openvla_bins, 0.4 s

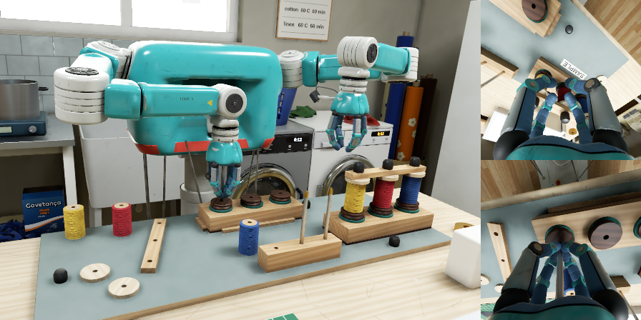R -41 76 902, -5 96 29, 86 19 -48, 2, tips 0 -9 123, 7 0 123, 0 6 122, -7 0 123. L 249 -36 924, -5 96 29, -25 -29 92, 22, tips 0 18 123, 18 0 123, 0 -18 123, -18 0 123. Base. Camera 422, 5 -96 -28

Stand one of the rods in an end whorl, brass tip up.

128 124 127 128 128 128 16 128 112 136 151 128 142 128 148 141 105 128 143 127 129 126 128 127 128 44 128 128 128 128 128 128 128 128 128 128 128 128 128 128 128
